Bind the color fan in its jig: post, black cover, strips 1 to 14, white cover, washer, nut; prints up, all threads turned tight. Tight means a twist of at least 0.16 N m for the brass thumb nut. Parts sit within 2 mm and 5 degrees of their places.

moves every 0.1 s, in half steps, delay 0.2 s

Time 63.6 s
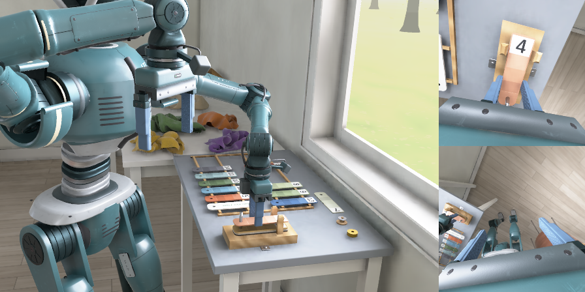C519 R474563451501600501447501415110e409523415 L524653539500600500521500402039e525585612

hold
L500500500
hold
hold
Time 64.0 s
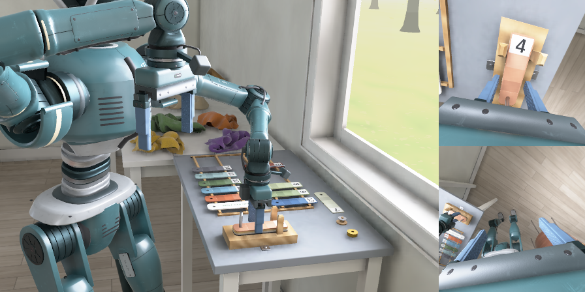C519 R474563451501600501447501415110e409523415 L524655539500600500521500402052e525585612

L498482508500500500494
L493468521e499474522
L482472552
L472486583
L466500600
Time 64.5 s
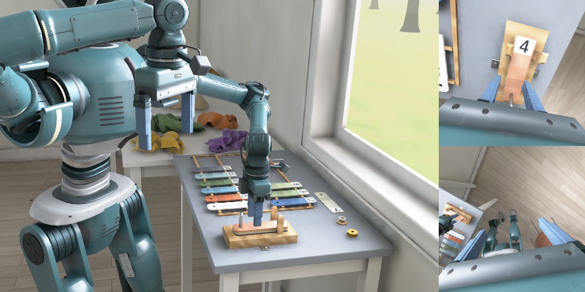C519 R474563451501600501447501415110e409523415 L522650544500600500521500402046e524581618

L464506604
L463510603
L465514602500498500500
L465516602
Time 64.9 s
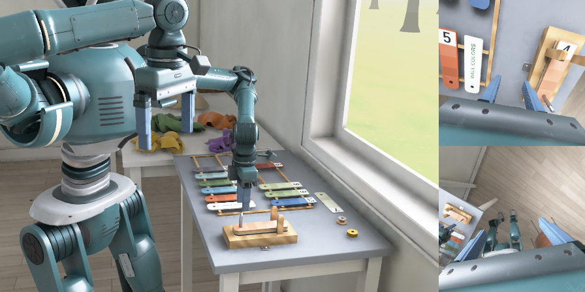C519 R474563451501600501447501415110e409523415 L515651565500600500521500402046e512571636

L465516602
L465518599502500501500
L468520594
L476526567
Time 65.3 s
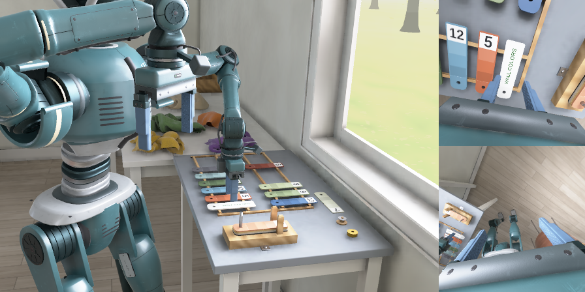C519 R474563451501600501447501415110e409523415 L507654587500600500522500402046e498556648

L487528539
L496520516
hold
hold
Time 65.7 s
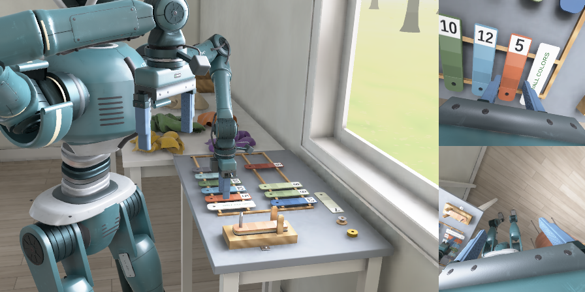C519 R474563451501600501447501415110e409523415 L503659596500600500522500402046e494551649

hold
L500510500
L498518499500502500487
hold
L500504500
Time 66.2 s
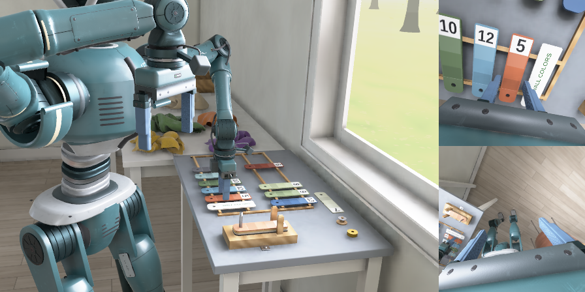C519 R474563451501600501447501415110e409523415 L503660596500600500522500402046e496553649

hold
hold
L500502500500500500493
L500502500500500500504
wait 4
L502484497
L506466485
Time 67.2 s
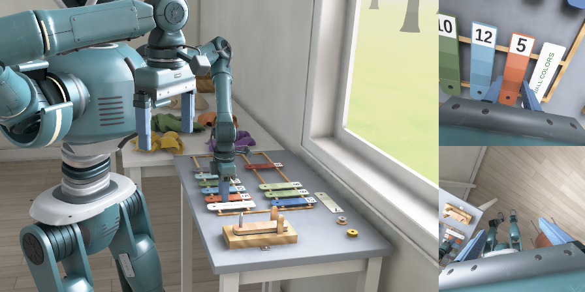C519 R474563451501600501447501415110e409523415 L503661596500600500521500402039e496553649

L515456458
L524456429
L530458414
L533462409
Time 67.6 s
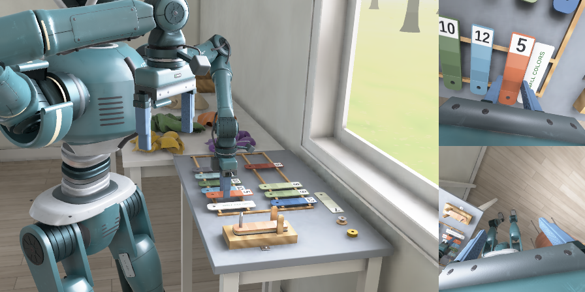C519 R474563451501600501447501415110e409523416 L505654590500600500521500402039e497554648

L531464408
L531464408
L531462408e563550437
L531464408e563544430
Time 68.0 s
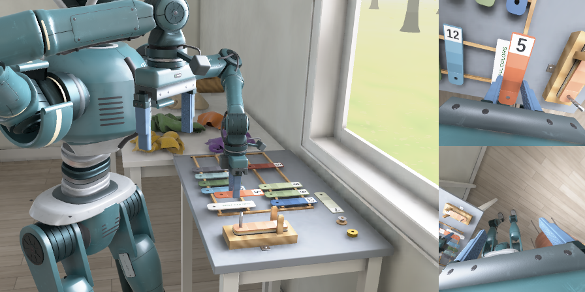C519 R474563451501600501447501415110e409523416 L512646571500600500521500402039e509567640

L531472408e560538421
L531482408
L527492419
L523500435
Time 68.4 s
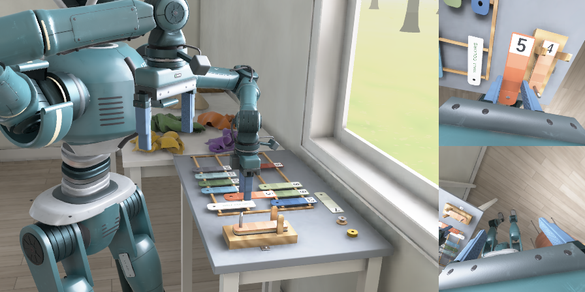C519 R474563451501600501447501415110e409522415 L519639552500600500521500402039e522575624

L516506456
L510508474
L504508489
L500508496
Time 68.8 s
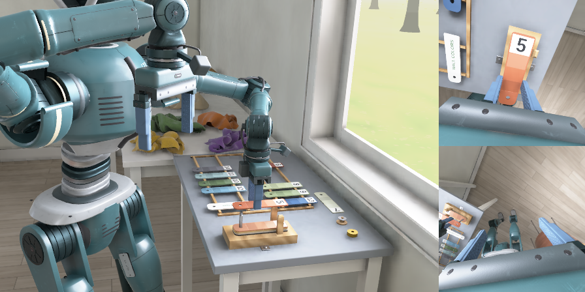C519 R474563451501600501447501415110e409523415 L524640540500600500521500402039e526580614

L500506500
hold
hold
hold
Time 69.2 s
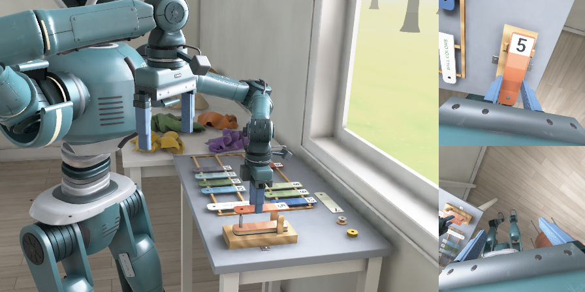C519 R474563451501600501447501415110e409523415 L524641539500600500521500402039e526580613

L499504502
L499510502
L500520500
L500526500
L498520499
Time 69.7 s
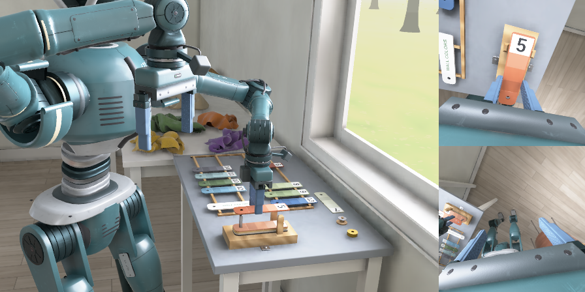C519 R474563451501600501447501415110e409523415 L524642539500600500521500402039e526581613

hold
hold
L500500500
L500502500
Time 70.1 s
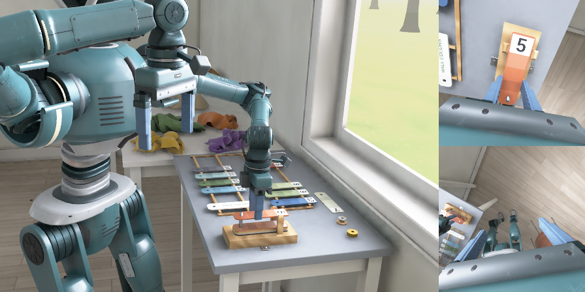C519 R474563451501600501447501415110e409523415 L524646539500600500521500402039e526582613

L500516500
L500532500
L500538500
L502534501500500500513
L500520500
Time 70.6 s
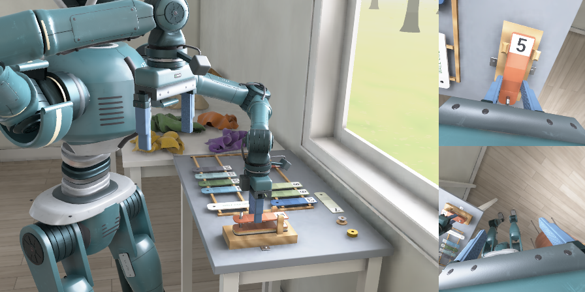C519 R474563451501600501447501415110e409523415 L524650539500600500521500402039e525584612

L500508500
hold
hold
hold
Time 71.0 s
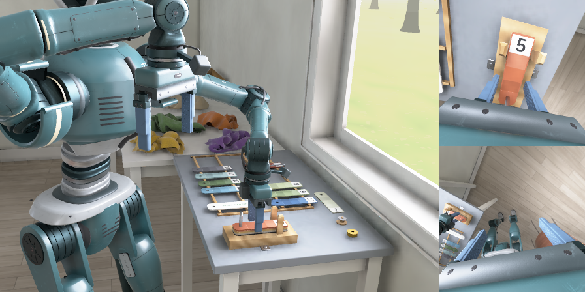C519 R474563451501600501447501415110e409523415 L524654539500600500521500402052e525585612

L501482507
L503468523
L508470555
L512484585
